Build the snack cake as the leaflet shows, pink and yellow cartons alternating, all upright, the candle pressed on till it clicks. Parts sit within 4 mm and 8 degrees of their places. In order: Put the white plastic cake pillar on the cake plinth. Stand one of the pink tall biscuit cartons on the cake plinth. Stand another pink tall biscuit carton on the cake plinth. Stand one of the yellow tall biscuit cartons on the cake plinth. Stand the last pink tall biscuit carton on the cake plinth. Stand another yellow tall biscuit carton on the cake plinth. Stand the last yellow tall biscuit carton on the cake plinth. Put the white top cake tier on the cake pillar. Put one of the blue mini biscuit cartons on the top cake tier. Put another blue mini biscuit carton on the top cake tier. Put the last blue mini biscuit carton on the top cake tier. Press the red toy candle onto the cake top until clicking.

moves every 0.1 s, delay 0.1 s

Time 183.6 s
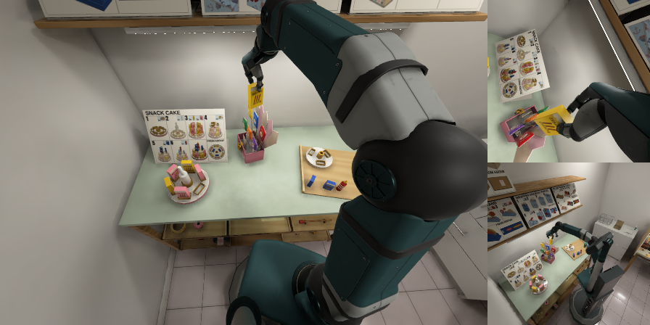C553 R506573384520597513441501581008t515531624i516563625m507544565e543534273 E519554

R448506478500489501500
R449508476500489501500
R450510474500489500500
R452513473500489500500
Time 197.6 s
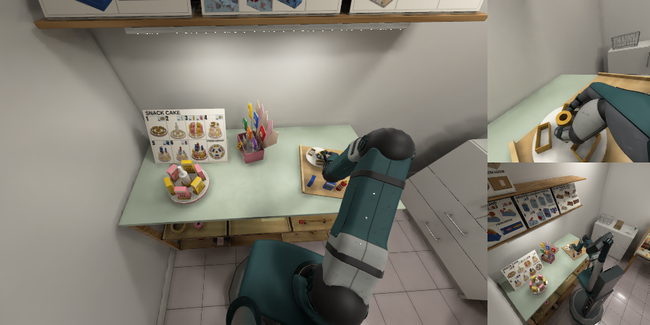C553 R613678397475557578595500530017t516525625i515569626m507543574e583570312 E519554

Rt500503499i500495499m500500499
Rt500510498i501488497m500500497
Rt501516495i502482494
R500493500t501517495i502482494m500500497
R500482500t502519495i503482495m500500497
R499467500m500500497
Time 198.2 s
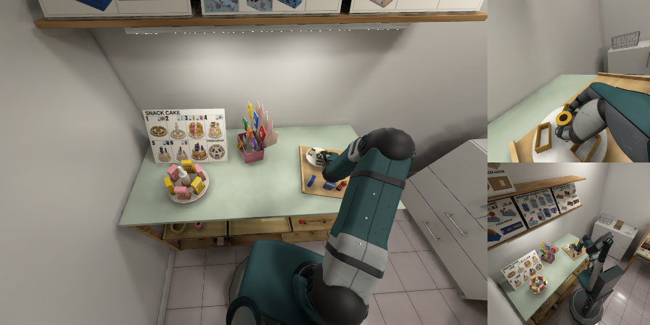C553 R612676397475558578595501530015t515525624i515566625m507544571e582568310 E519554

R495454502501499500500m500500497
R491447503500498500500i502482494m500500497
R490446504500498500500
R490446504500498500500m500500497
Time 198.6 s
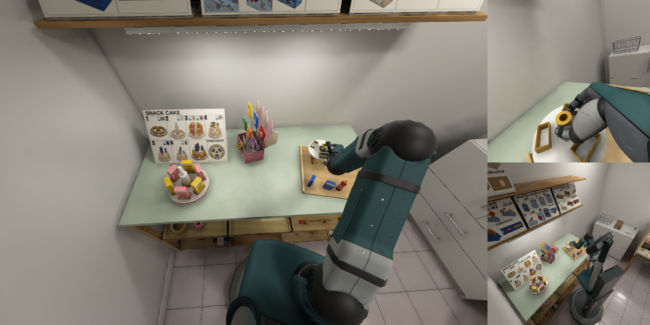C553 R610657398474557578595500531015t515525624i515566625m507544567e577554301 E519554

R490446504500498500500
R489446504500498500500
R488447504500498500500m500501498
R484448506500497500500
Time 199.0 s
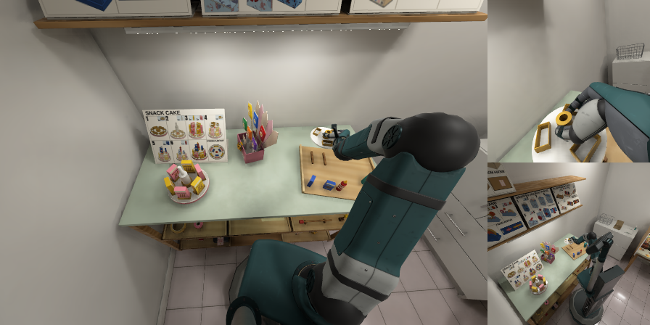C553 R606634399472557577594500534015t515525624i515566625m507544564e570542289 E519554

R480450507500496500500
R474454508500495500500
R467459510500494500500
R461464511500493500500
